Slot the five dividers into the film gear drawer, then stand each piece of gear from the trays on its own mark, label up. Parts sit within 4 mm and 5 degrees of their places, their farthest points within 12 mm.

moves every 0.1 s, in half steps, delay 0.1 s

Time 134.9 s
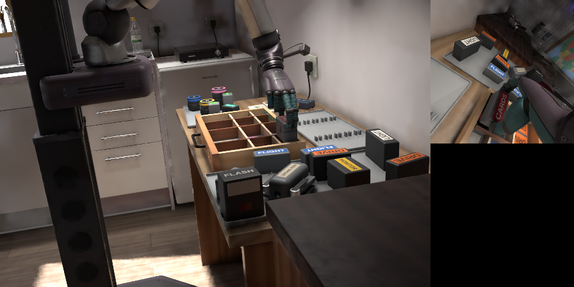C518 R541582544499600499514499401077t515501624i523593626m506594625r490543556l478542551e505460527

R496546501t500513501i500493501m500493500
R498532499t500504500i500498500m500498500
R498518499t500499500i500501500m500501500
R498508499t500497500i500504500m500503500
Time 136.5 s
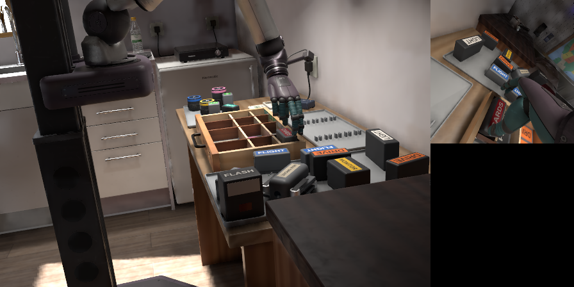C518 R547583538499600499517499401078t515500624i524593626m507594626r490540566l479539559e506462524

R592472375500488500500t500512500i500490500m500488500
R597476371499486498500t500510500i500490500m500489500
R599480369499486498500t500504500i500499500m500498500r500500499l500500499
R599482369499486498500t500502500i500497500m500496500r499500500l501500500
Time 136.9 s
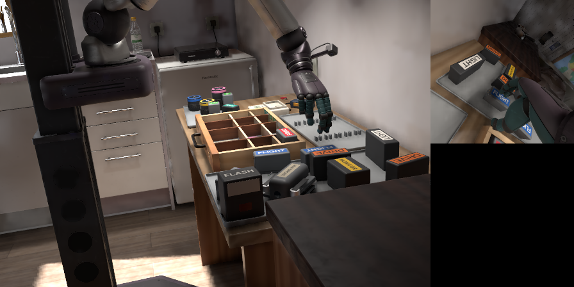C518 R561580519499600499523499403053t515513624i524581626m507581626r490540566l478539560e503462514

R599484369499486498500
R599486369499486498500t500507500i500494500m500494499r500500499l500501499
R599488369499486498500t500502500i500499500m500498500r501500500l500501500
R597492369499486498500t500508499i500496499m500496499r500500499l500500499
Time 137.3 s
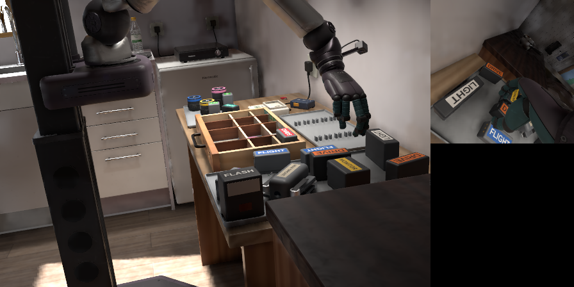C518 R577578499499600499531499405047t515516625i524579626m507577625r490540565l479539559e503467506

R594496374499486498500t500499500i500500499m500501500r500500501l500500501
R588502382499488498500
R574510403499490498500i500501500
R555518425499492498500
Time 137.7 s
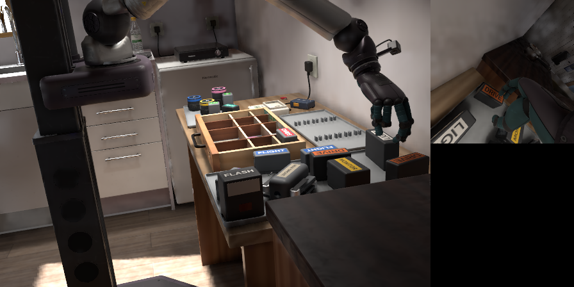C518 R591578480499600499537500407047t515516624i524578625m507578625r490540566l478539560e504477500

R534522452
R519522473
R509516487
hold
